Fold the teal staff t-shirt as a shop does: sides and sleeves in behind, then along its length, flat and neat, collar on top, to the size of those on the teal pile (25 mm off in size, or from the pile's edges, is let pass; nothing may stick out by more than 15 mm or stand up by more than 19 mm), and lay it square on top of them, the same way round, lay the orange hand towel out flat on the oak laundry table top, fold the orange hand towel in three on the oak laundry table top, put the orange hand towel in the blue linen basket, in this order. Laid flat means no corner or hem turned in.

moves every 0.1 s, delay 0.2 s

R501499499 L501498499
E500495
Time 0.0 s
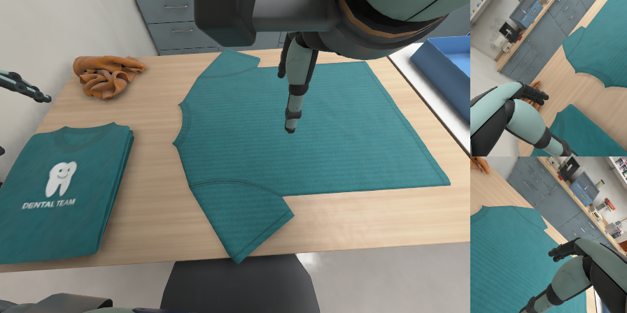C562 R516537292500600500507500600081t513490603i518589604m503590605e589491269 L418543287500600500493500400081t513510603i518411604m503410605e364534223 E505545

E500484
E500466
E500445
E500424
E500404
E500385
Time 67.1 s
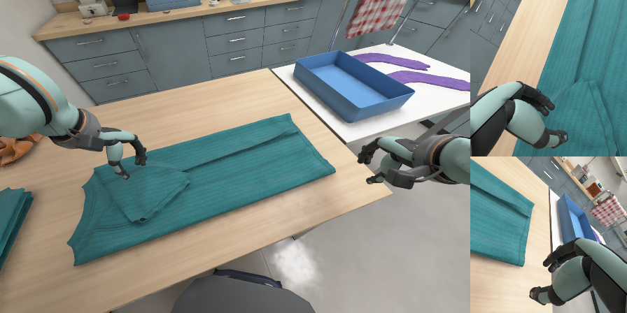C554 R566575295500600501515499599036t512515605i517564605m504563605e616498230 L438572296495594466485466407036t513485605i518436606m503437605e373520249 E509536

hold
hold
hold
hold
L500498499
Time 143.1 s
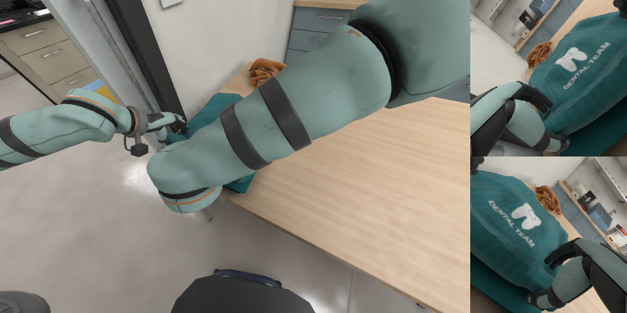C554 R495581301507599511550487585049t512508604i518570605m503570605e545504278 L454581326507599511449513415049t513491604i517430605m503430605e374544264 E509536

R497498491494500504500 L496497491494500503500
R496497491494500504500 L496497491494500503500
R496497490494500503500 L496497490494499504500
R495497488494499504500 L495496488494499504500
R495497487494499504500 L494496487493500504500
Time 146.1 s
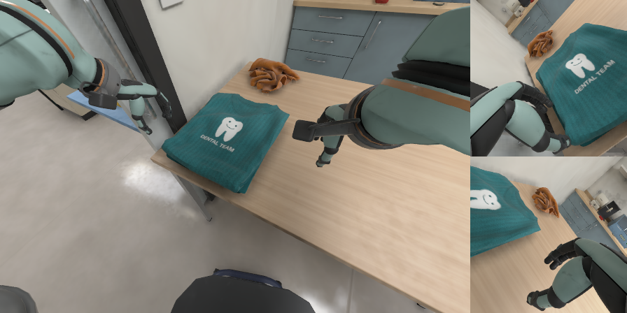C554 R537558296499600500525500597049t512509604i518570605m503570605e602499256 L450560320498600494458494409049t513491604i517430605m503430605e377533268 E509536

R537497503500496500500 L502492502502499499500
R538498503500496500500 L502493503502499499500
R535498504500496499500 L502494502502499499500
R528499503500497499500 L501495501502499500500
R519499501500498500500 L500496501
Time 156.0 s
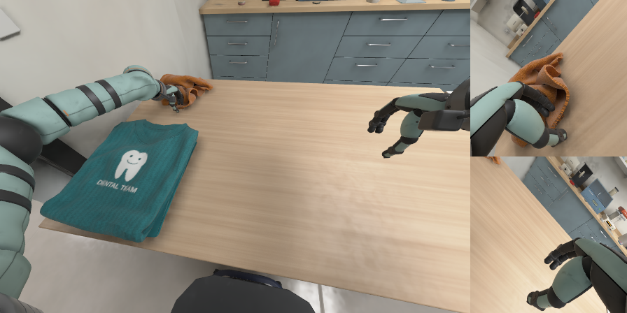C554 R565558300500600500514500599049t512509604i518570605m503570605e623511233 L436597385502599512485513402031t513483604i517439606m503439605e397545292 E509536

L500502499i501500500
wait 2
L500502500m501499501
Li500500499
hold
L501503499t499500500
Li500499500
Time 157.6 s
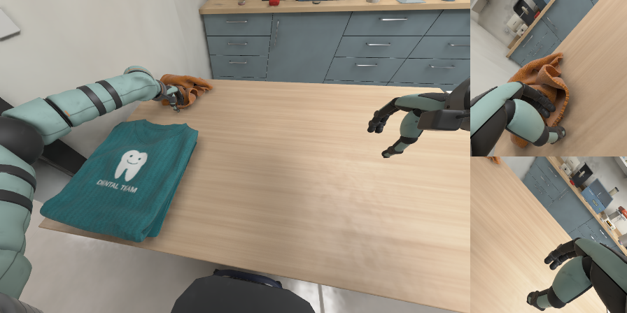C554 R565558301499600500514500599049t512509604i518570605m503570605e622511233 L436597385502599513485513402025t513479604i518441605m504441605e397545292 E509536

L500502498t500496500i500507500m500505500
Lt500496500i500507499m500505500
Lt500496500i500508499m500505500
Lt499496500i500508499m499505500
Lt499496500m499506500
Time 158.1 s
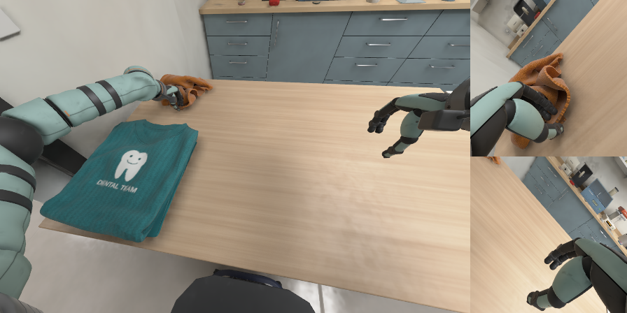C554 R565558300499600500514500599049t512509604i518570605m503570605e622511233 L436597385502599513485513402014t513473604i518447606m504446605e397545292 E509536

Lt500495500i500507500m500500499
Lt500494499i500508499
Lt500493499i500509498m500499499
Lt500493499i499505498
Lt501493498i499509497m500501500
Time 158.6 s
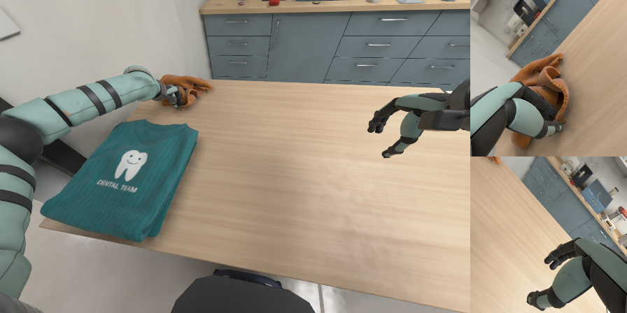C554 R565558301499600500514500599049t512509604i518570605m503570605e622511233 L436597385502599513485513402008t513470605i519452607m504448605e397545292 E509536

Lt502482493i498517494m500505499
L500502499t504472486i497525489m500508497
Lt504472485i496525488m500508497
Lt503471484m500508497
Li496524487
hold
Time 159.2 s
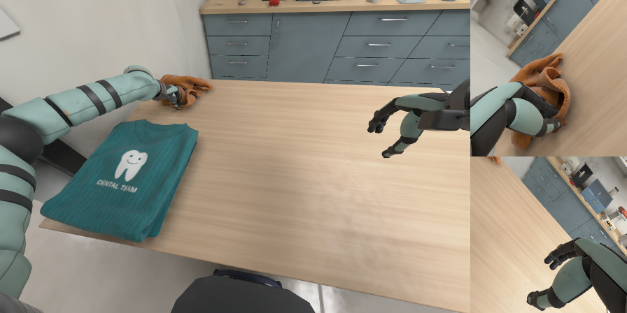C554 R565558301500600500514500599049t512509604i518570605m503570605e623511233 L436597385502599513485513402000t513466604i519456606m503452603e397545292 E509536

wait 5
L499503498
hold
L499502499
hold
hold
L499503499
hold
hold
L500497499500500500500
L500495499
L501492499
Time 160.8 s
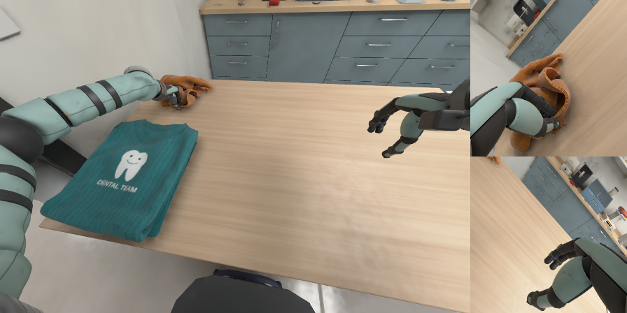C554 R565558301499600500514500599049t512509604i518570605m503570605e622511233 L436597385502599513485513402000t512465604i518455606m503453604e397545292 E509536

L502486499
L503481499
L504479499
L505477499501499500500
L506475499
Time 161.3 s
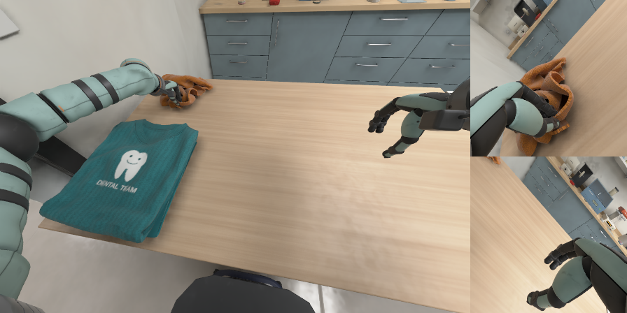C554 R565558300500600500514500599049t512509604i518570605m503570605e623511232 L437591385502599513485513402000t512465604i518455606m503453604e397542291 E509536

L507473498502501500500
L509471497503502500500
L511470496504501499500
L513470496504502499500
L515470496505502499500
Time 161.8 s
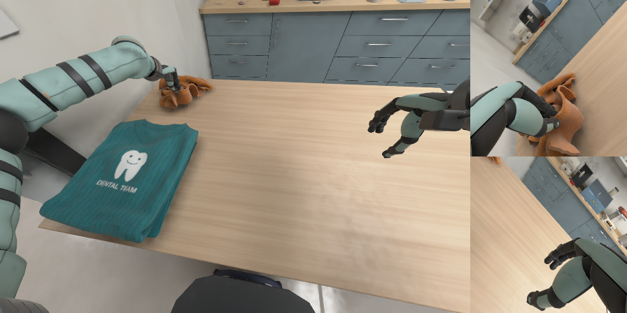C554 R565558300500600500514500599049t512509604i518570605m503570605e623511232 L441578385502599516484516402000t512465604i518455606m503453604e397537291 E509536

L517470495505502499500
L518470495505502499500
L519471495505502499500e507490503
L519472494505502499500e507490503
L519471494505502499500e508490503
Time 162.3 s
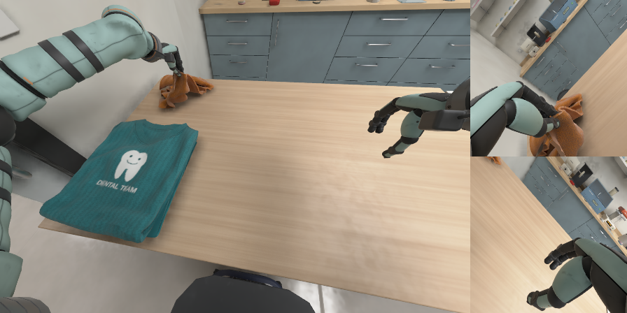C554 R565558300500600500514500599049t512509604i518570605m503570605e623511232 L449561384505597525481525405000t512465604i518455606m503453604e398532291 E509536

L519472494505502499500
L520472494505503498500
L520473495505503498500
L520473495505503498500
L520474494505503498500
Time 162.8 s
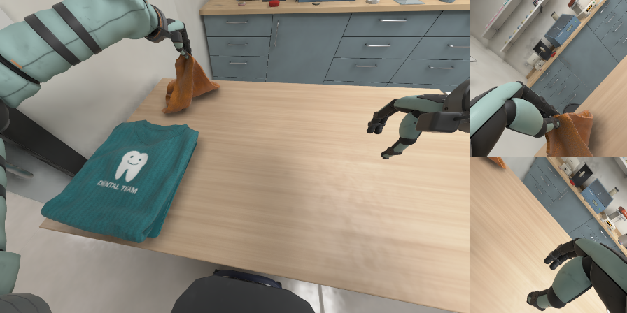C553 R565558301500600500514500599049t512509604i518570605m503570605e623511233 L460547382508594533478534409000t512465604i518455606m503453604e401527292 E509536

L521473493506503498500
L522474493506503498500
L522475493506503498500
L522476493506503498500
L523475494506503498500
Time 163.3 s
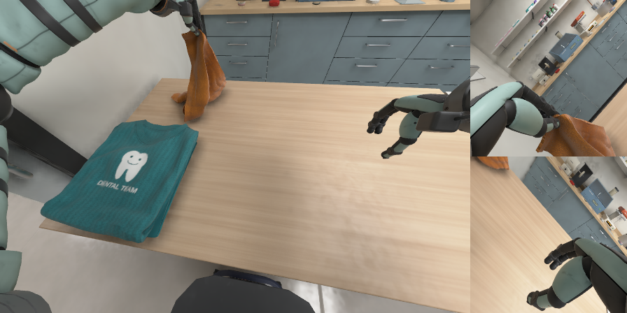C553 R565558301500600500514500599049t512509604i518570605m503570605e623511233 L472532380513590542474544414000t512465604i518455606m503453604e406523294 E509536

L523475493506503498500
L522474493506503498500
L521475493505503498500
L520474493506503497500
L519474493506503497500
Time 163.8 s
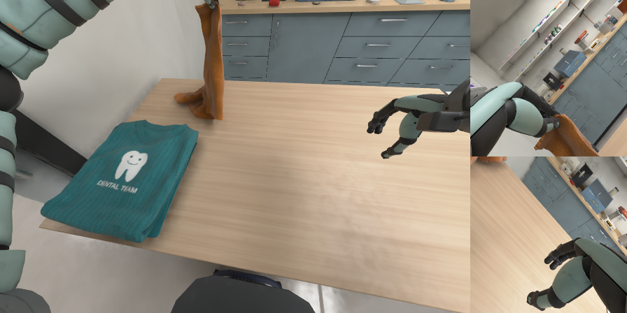C553 R565558301500600500514500599049t512509604i518570605m503570605e622511233 L485519377519584551471554421000t512465604i518455606m503453604e412520296 E509536

L519474492506503498500e513491502
L518474492506503498500e513490500
L516473492506503497500
L516473491506504497500
L515471489506504497500
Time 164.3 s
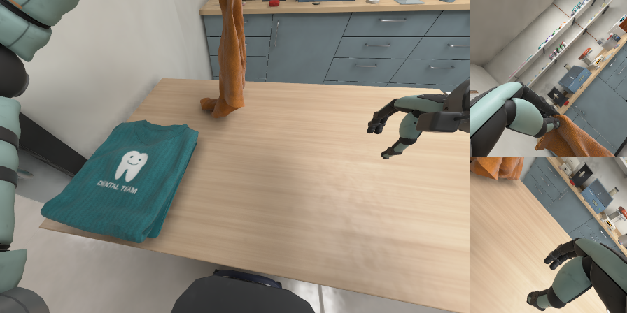C554 R565558300500600500514500599049t512509604i518570605m503570605e622511233 L497505374525577559469564429000t512465604i518455606m503453604e419514296 E509536

L515471487506503496500
L515471486506504496500
L514471485506504497500
L513472484506503497500
L511472483507504496500
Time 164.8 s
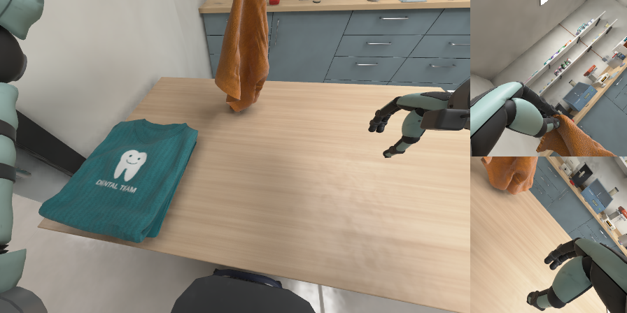C554 R565557300500600500514500599049t512509604i518570605m503570605e622511232 L506489368534569564469573439000t512465604i518455606m503453604e425510296 E509536

L510472483507504496500
L508471483506504497500
L506471483506504497500
L504472482506503496500e502492496
L502473482506503495500
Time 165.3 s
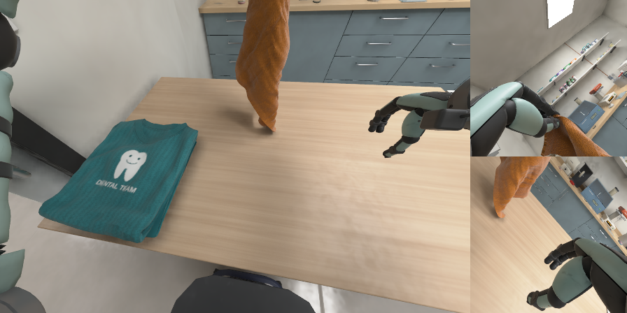C554 R565558300499600500514500599049t512509604i518570605m503570605e622511232 L513473360542559569469581450000t512465604i518455606m503453604e428506295 E509536

L501474482506504495500
L500475482506504496500
L499477483506503496500
L498479484505502496500
L498481484505502496500
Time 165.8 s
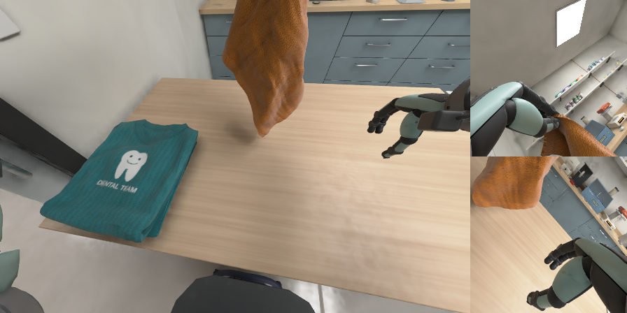C554 R565558300499600500514500599049t512509604i518570605m503570605e622511233 L516459351551547572473588462000t512465604i518456606m503453604e429502293 E509536

L499484485504502497500
L498486487503502498500
L498488489503502498500
L498490491503501498500
L498492493502501498500
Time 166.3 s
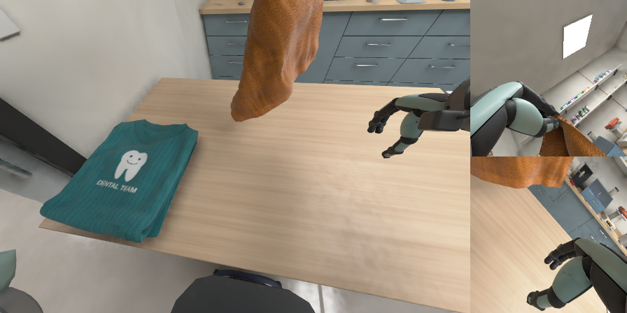C554 R565558300499600500514500599049t512509604i518570605m503570605e622511233 L515450343556538573477593470000t512465604i518456606m503453604e428500292 E509536

hold
hold
hold
hold
hold
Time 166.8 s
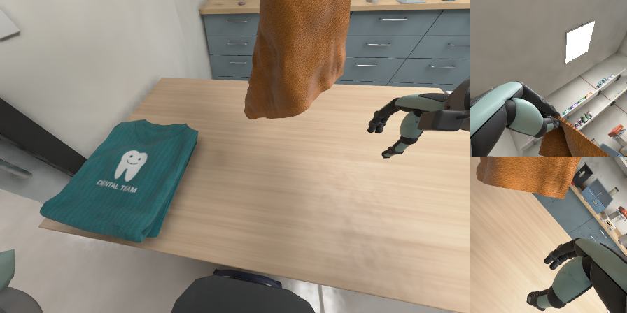C554 R565558300499600500514500599049t512509604i518570605m503570605e622511233 L515447341558534574479594473000t512465604i518456606m503453604e428500291 E509536

L498498498
hold
hold
hold
hold
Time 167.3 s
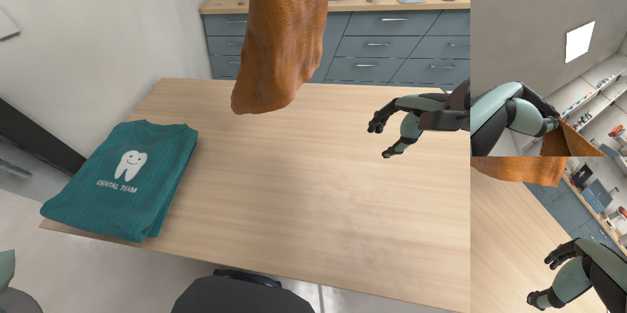C554 R565558300499600500514500599049t512509604i518570605m503570605e622511233 L515447341558534573479594473000t512465604i518456606m503453604e428500291 E509536

hold
hold
hold
hold
hold
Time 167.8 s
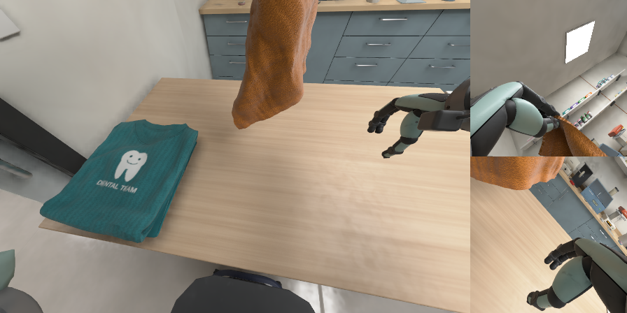C554 R565558300499600500514500599049t512509604i518570605m503570605e622511233 L515447341558534573479594473000t512465604i518456606m503453604e428500291 E509536

hold
E499499
E496486
E491459
E484426
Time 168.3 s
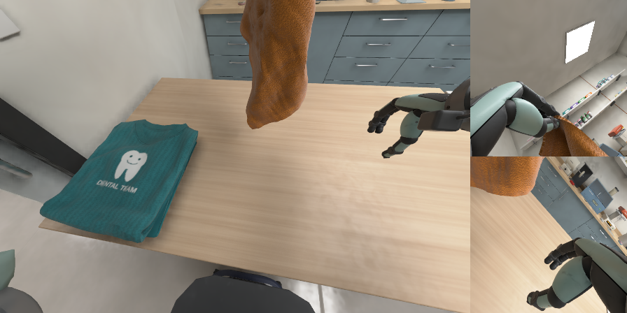C554 R565558300499600500514500599049t512509604i518570605m503570605e622511233 L515447341558534574479594473000t512465604i518456606m503453604e427500291 E509536

E477398
E474383
E475386
E480407
E487442
